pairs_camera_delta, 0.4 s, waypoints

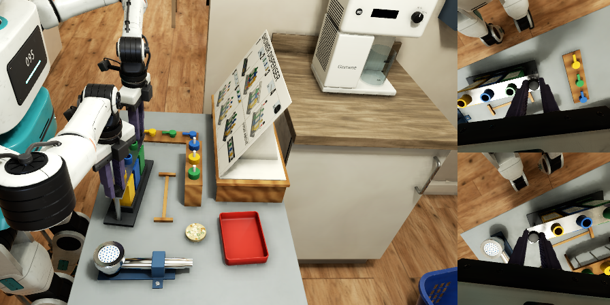R -280 88 904, -10 75 65, 49 -54 69, 25. L -267 -61 1079, -10 75 66, 16 -64 75, 25. Base. Camera 1638, 10 -75 -65

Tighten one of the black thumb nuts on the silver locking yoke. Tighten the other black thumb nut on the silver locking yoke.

R: position x=+0 y=+1 z=-1 rotation rx=-5.1 ry=+38.5 rz=+33.5 grip=-11 | L: position x=+0 y=+0 z=+0 rotation rx=-5.5 ry=+38.8 rz=+33.8 grip=-11 | base forward=+0 left=+0 turn_left=+0.0
